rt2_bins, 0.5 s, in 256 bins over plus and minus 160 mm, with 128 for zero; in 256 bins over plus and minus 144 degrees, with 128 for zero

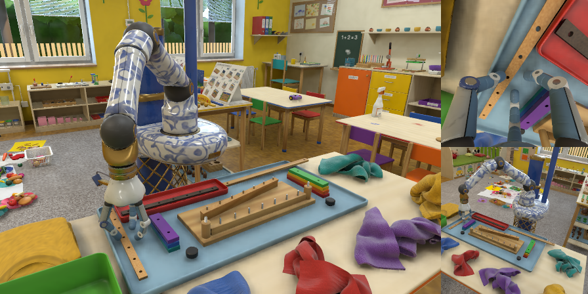R 433 -413 23, 0 0 -100, 18 98 0, 36, tips 0 -26 146, 23 13 146, -22 13 146. Base. Camera 1041 -669 466, -70 63 -34, 67 74 1

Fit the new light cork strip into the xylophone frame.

0 127 124 125 128 128 128 190 128 128 128 128 128 128 128 128 128 128 128 128
